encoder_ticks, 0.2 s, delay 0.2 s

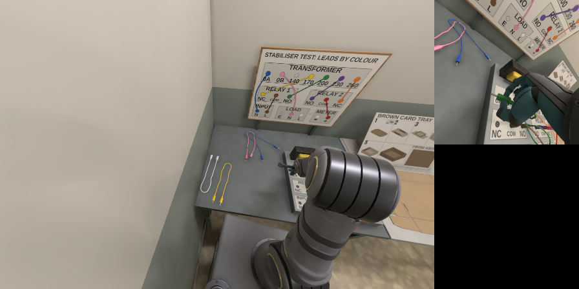R joints -24 15 -36 134 -19 -3 32, 448 -85 141, 0 -1 -100, 93 -36 0, 2, tips 14 28 90, 17 47 91, 6 37 53. Torso joints 597. Base. Camera 13 179 765, 62 17 -77, 26 -97 0
1778,2221,1635,3569,1832,2018,2409,2,14,28,90,17,47,91,6,37,53,597,0,0,2048

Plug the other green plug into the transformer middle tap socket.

1685,2411,1451,3351,1740,2200,2417,0,16,39,85,18,37,86,6,38,53,597,0,0,2048
